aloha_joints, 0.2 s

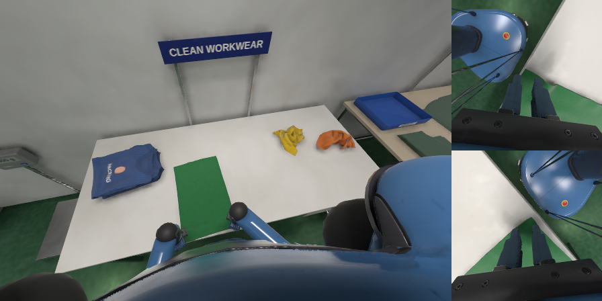R joints -35 -24 110 0 -86 -25, 248 -99 874, 1 0 -100, -86 50 -1, 20. L joints -15 -32 115 0 -83 -56, 228 177 874, 0 0 -100, 94 33 0, 20. Torso joints 836. Base. Head -12 55. Camera 100 -15 1751, 56 -12 -82, -21 -98 0
[-0.255, -0.552, 2.001, -0.002, -1.446, -0.980, 0.21, -0.613, -0.411, 1.921, -0.004, -1.505, -0.429, 0.22, 0.836, 0.000, 0.000, 0.000, -0.211, 0.961]

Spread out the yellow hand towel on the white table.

[-0.250, -0.555, 2.028, -0.003, -1.471, -0.985, 0.21, -0.609, -0.414, 1.948, -0.005, -1.532, -0.433, 0.22, 0.836, 0.000, 0.000, 0.000, -0.211, 0.960]
